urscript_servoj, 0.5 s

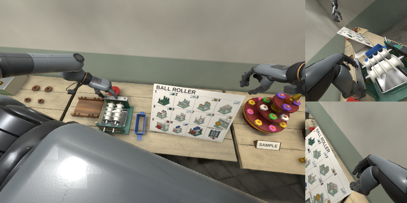R joints 18 64 -14 129 67 -72 10, 521 -215 1148, 0 -1 -100, 78 62 0, 21, tips 17 28 123, 25 66 125, 6 65 125, -13 40 67. L joints 5 95 -41 102 147 -44 -98, 379 398 937, 4 -12 -99, -36 92 -13, 44, tips 17 -6 124, 27 -88 126, 6 -45 63, -14 -43 57. Torso joints 809. Base. Head 22 60. Camera 112 25 1547, 46 18 -87, 37 -93 0
servoj([0.3140, 1.1233, -0.2508, 2.2462, 1.1675, -1.2490, 0.1676]) # right
rq_move(199) # right
set_thumb([0.017, 0.028, 0.123]) # right
set_index([0.025, 0.066, 0.125]) # right
set_middle([0.006, 0.065, 0.125]) # right
set_ring([-0.013, 0.040, 0.067]) # right
servoj([0.0847, 1.6653, -0.7121, 1.7762, 2.5681, -0.7608, -1.7158]) # left
rq_move(139) # left
set_thumb([0.017, -0.006, 0.124]) # left
set_index([0.027, -0.088, 0.126]) # left
set_middle([0.006, -0.045, 0.063]) # left
set_ring([-0.014, -0.043, 0.057]) # left
set_torso([0.809])
set_base([0.000, 0.000, 0.0000])
set_head([0.3792, 1.0506])

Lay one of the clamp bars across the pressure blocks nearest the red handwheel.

servoj([0.3155, 1.1226, -0.2521, 2.2448, 1.1674, -1.2492, 0.1673]) # right
rq_move(198) # right
set_ring([-0.013, 0.040, 0.066]) # right
servoj([0.0854, 1.6570, -0.7131, 1.7705, 2.5621, -0.7613, -1.7165]) # left
rq_move(177) # left
set_thumb([0.018, -0.020, 0.123]) # left
set_index([0.026, -0.074, 0.125]) # left
set_ring([-0.013, -0.042, 0.057]) # left
set_base([0.000, 0.000, 0.0002])
